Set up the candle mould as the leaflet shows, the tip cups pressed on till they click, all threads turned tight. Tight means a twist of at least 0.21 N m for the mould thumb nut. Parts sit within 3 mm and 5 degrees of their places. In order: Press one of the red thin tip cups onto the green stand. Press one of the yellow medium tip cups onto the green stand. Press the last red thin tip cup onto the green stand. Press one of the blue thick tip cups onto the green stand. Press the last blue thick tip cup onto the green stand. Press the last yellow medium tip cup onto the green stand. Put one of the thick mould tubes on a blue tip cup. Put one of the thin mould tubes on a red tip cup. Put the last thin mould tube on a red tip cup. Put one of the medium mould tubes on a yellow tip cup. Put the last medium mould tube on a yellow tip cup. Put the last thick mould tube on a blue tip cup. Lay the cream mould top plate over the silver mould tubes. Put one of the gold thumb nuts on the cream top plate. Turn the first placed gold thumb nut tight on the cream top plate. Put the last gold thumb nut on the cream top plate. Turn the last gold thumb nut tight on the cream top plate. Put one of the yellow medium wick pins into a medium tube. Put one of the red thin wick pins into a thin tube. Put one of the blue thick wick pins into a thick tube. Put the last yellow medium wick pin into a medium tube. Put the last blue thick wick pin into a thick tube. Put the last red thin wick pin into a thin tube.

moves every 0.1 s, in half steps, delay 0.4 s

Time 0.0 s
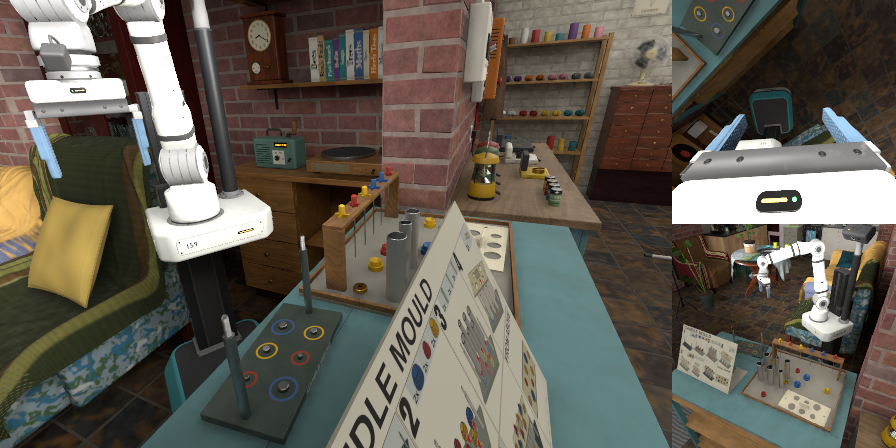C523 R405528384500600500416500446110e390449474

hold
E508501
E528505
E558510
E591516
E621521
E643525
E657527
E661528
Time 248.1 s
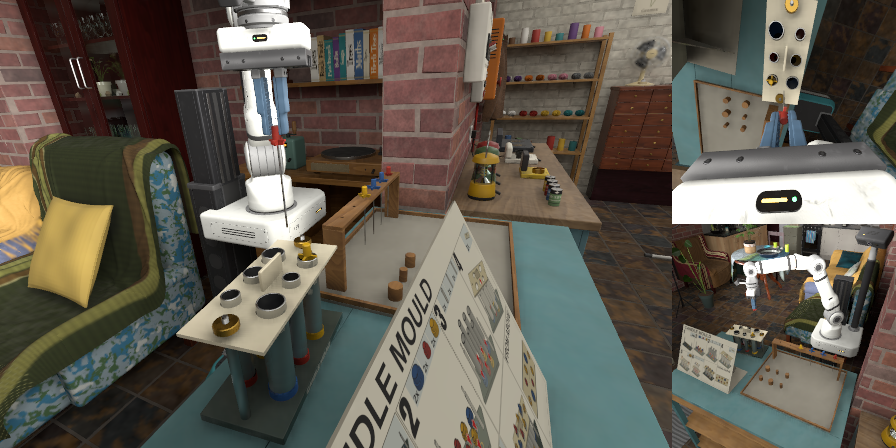C523 R474516370500600501400500509011e453460461

R464534432499498499500
R478552461
R492564485
R498576496
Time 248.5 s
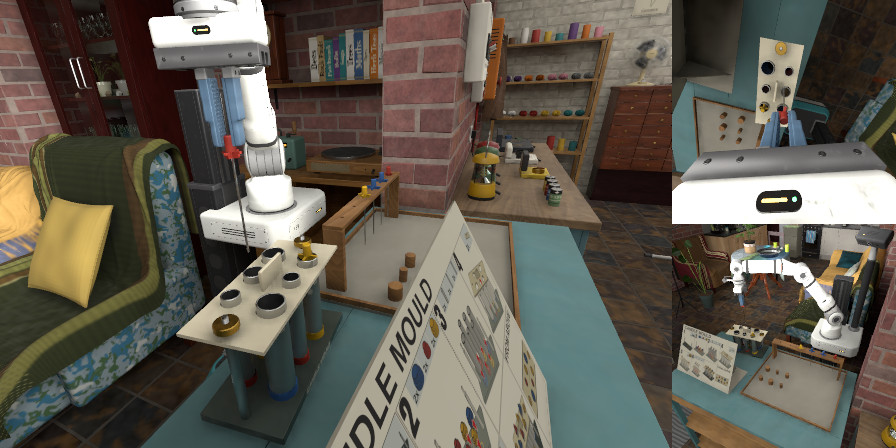C523 R463517351500600501400500506011e451472442

R499584499
R500588500
R501586501
R501576501
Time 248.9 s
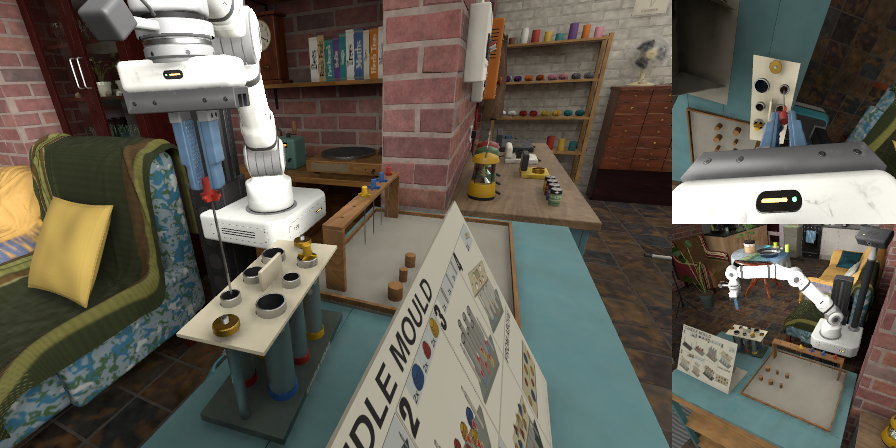C523 R460530345500600500400500506011e450476438

R500564500
R500536500
hold
hold
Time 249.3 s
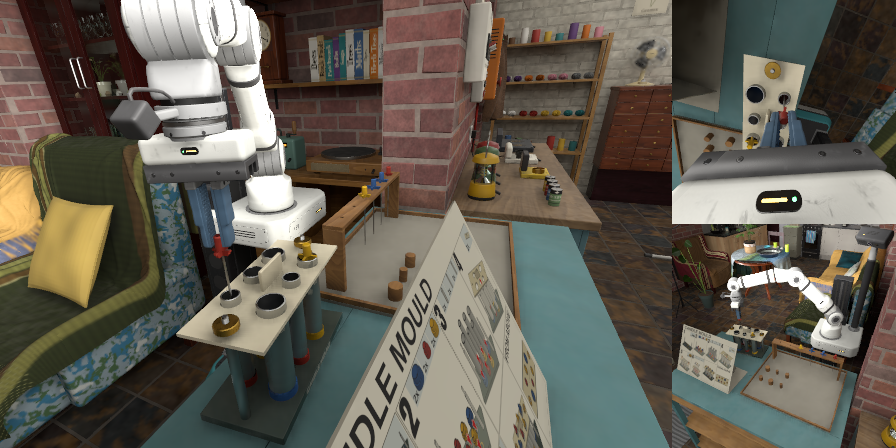C523 R461548345500600500400500506011e450476437

hold
hold
hold
R499508499
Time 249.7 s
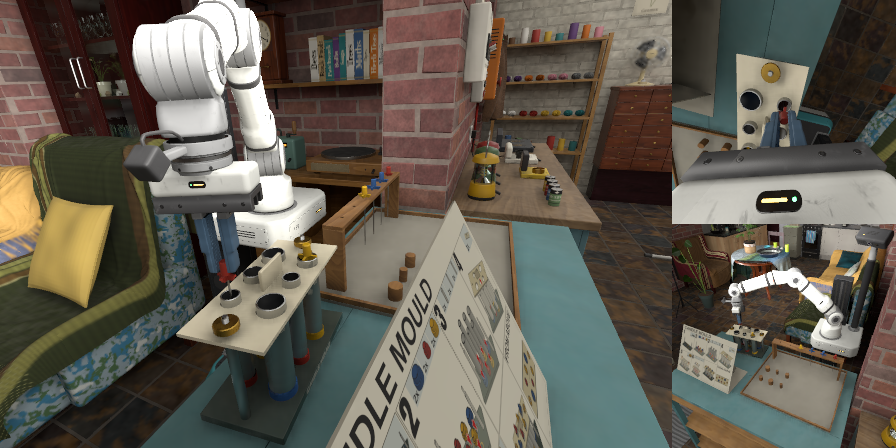C523 R461553345500600500400500506011e450477437

R499518499
R499522499
R500520500
R500518500
R500518500
R500516500
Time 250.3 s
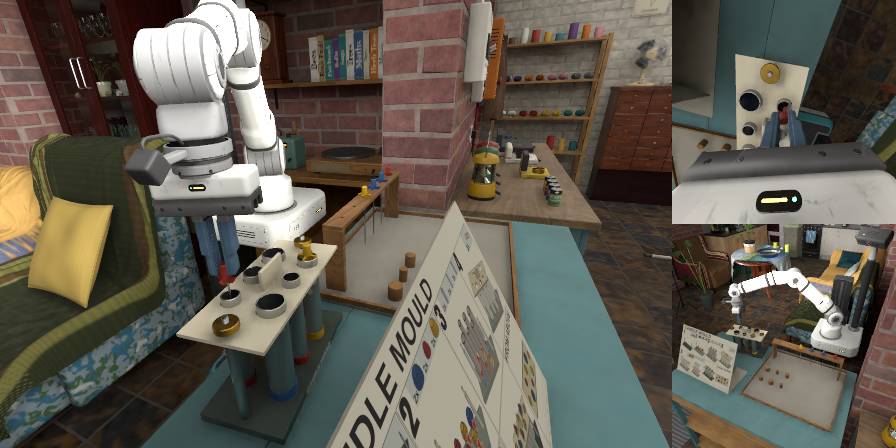C523 R460555345500600500400500506011e450478436

R499514501
R500508500
hold
hold
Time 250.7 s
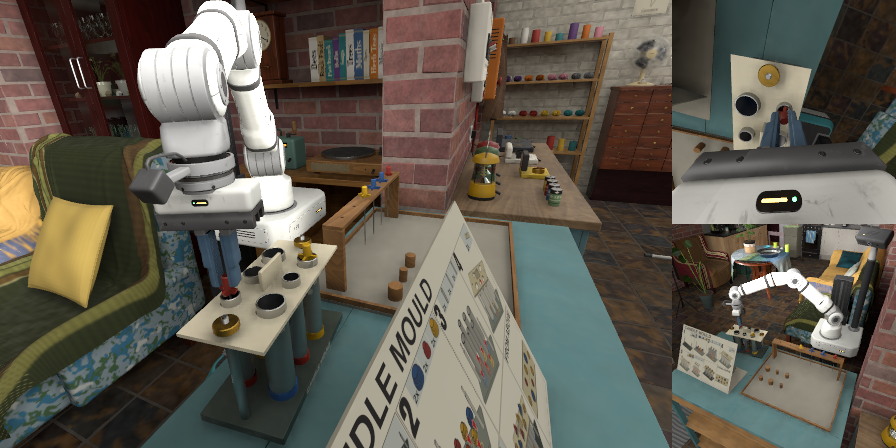C523 R460559345500600500400500506011e450478435

R500502500
R499500501500500500510
hold
hold
hold
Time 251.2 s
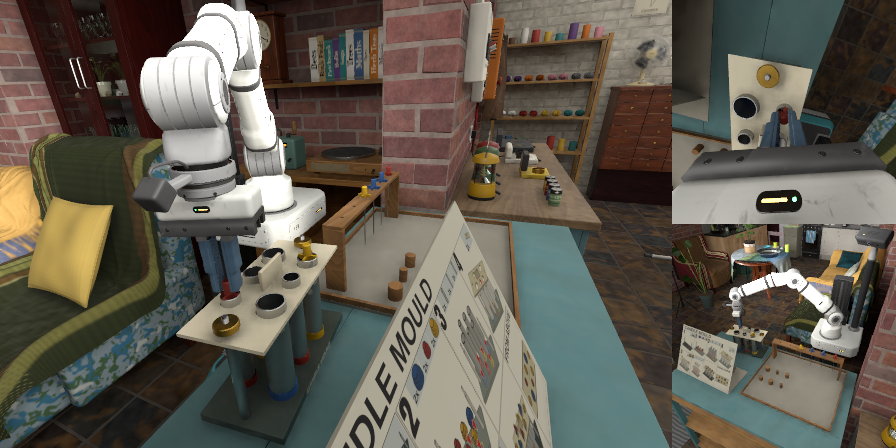C523 R460560345500600500400500506011e450479435

R500494500
R500474500
R505454507
R520452537
R536464571500502500500
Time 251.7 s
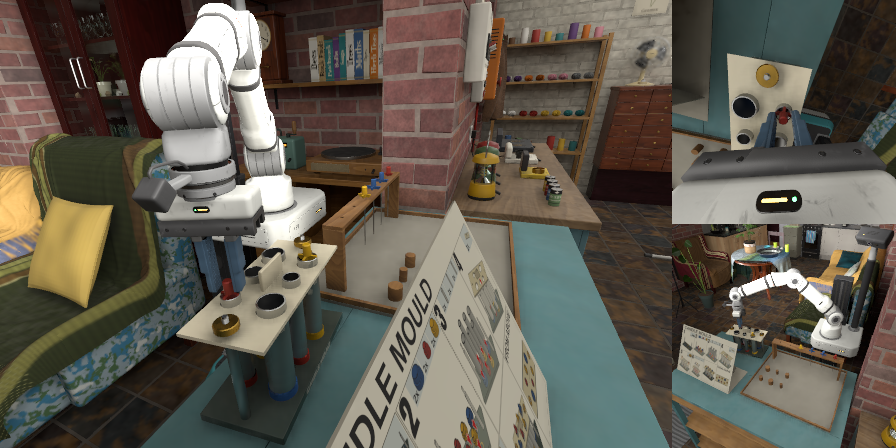C523 R460560345500600500400500506021e450478435

R548478593
R550490600500502500500
R551496598501502501500
R550496600501504501500
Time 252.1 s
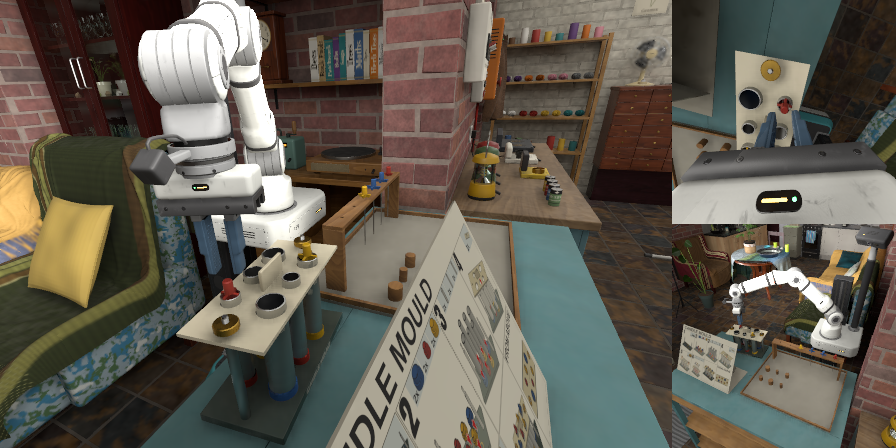C523 R463552350500600500400500506021e451472443

R551496598
R550498600501502499500
R551498601501502499500
R553496600501504499500
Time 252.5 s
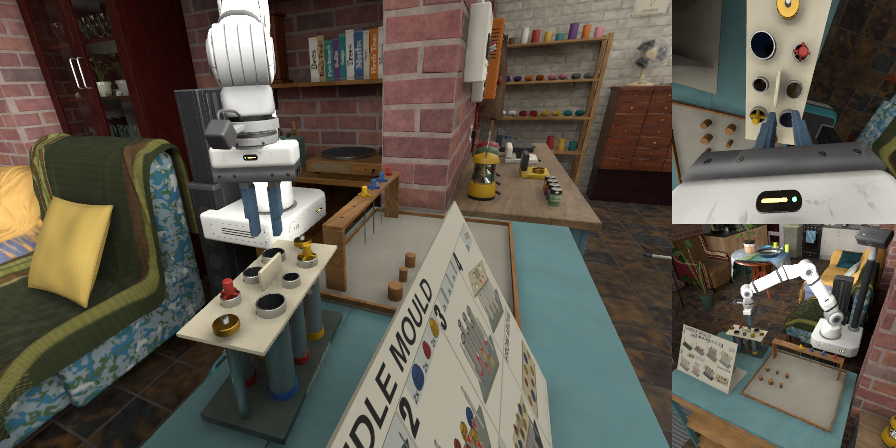C523 R473550370500600500400500508021e454461459

R551496598
R551496598
R551498598500502500500
R550498600500504500500
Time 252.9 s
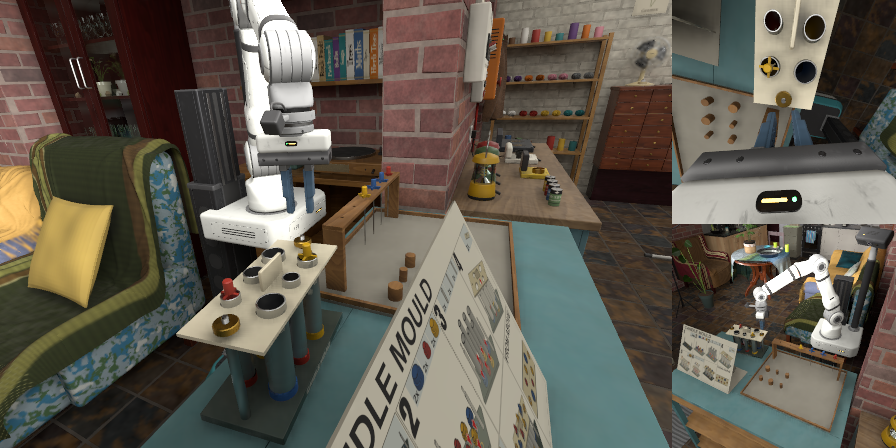C523 R484549392500600500400500510021e455454475

R550496600503504500500
R551496598
R551496598501502499500
R551496598
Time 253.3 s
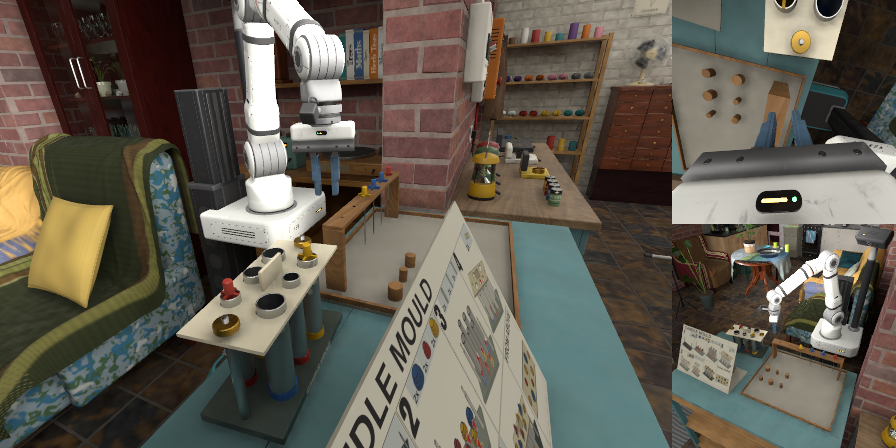C523 R495549412500600499401500512021e453450488

R551496598501502499500
R554498598503504500500
R553498600
R550498594501502499500
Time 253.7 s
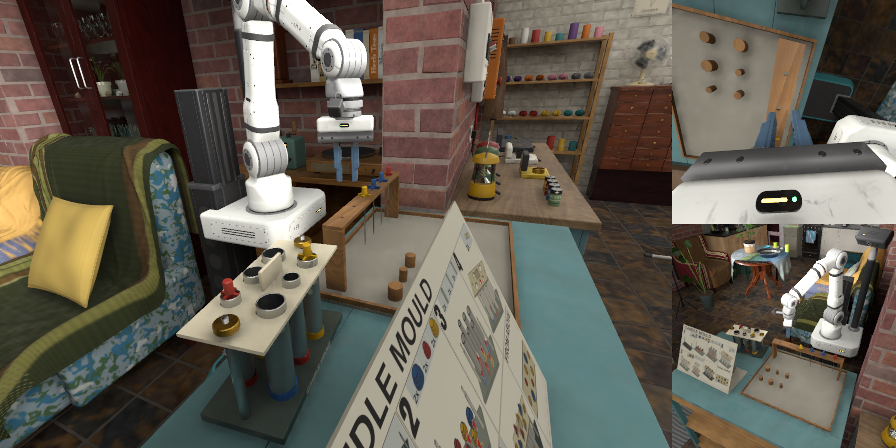C523 R505548433500600499401500514021e450448498

R537508575501502499500
R528518550
R517516523
R506506508
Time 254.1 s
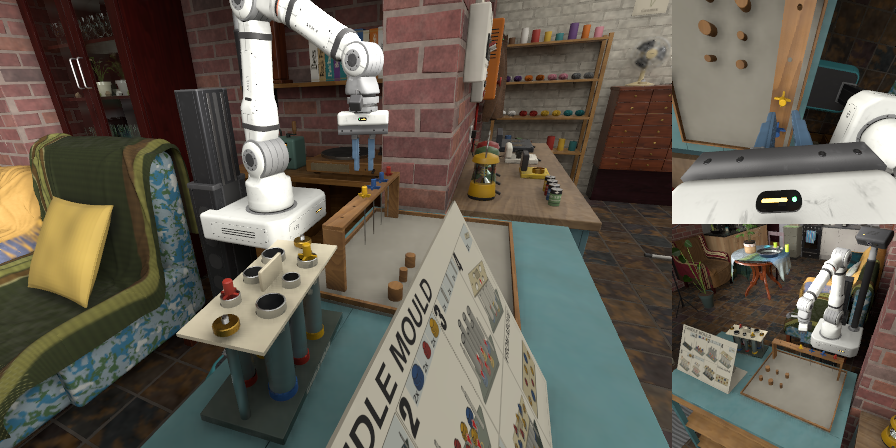C523 R515548454499600500401499515021e448448504

hold
hold
R501514499
R501530499
